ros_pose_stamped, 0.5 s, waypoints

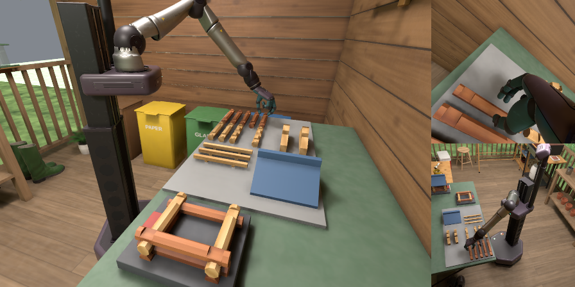R 658 100 72, 0 0 -100, 92 -39 0, 31, tips 15 24 124, 24 70 126, 6 69 125, -10 40 66, -21 39 60. Base. Camera 305 -966 438, 9 89 -45, 100 -9 2
pose: {position: {x: 0.6575, y: 0.0996, z: 0.0721}, orientation: {x: 0.835, y: 0.551, z: -0.002, w: 0.001}}
gripper: {position: 0.0307}
thumb: {thumb_x: 0.0150, thumb_y: 0.0238, thumb_z: 0.1242}
index: {index_x: 0.0237, index_y: 0.0696, index_z: 0.1258}
middle: {middle_x: 0.0060, middle_y: 0.0694, middle_z: 0.1252}
ring: {ring_x: -0.0102, ring_y: 0.0403, ring_z: 0.0663}
little: {little_x: -0.0211, little_y: 0.0388, little_z: 0.0597}
base: {forward: 0.0000, left: 0.0000, turn_left: 0.000}

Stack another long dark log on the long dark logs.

pose: {position: {x: 0.6582, y: 0.0985, z: 0.0343}, orientation: {x: 0.835, y: 0.551, z: -0.002, w: 0.001}}
gripper: {position: 0.0305}
thumb: {thumb_x: 0.0143, thumb_y: 0.0238, thumb_z: 0.1242}
index: {index_x: 0.0237, index_y: 0.0691, index_z: 0.1257}
middle: {middle_x: 0.0060, middle_y: 0.0693, middle_z: 0.1251}
ring: {ring_x: -0.0102, ring_y: 0.0404, ring_z: 0.0663}
little: {little_x: -0.0208, little_y: 0.0387, little_z: 0.0598}
base: {forward: 0.0000, left: 0.0002, turn_left: 0.000}
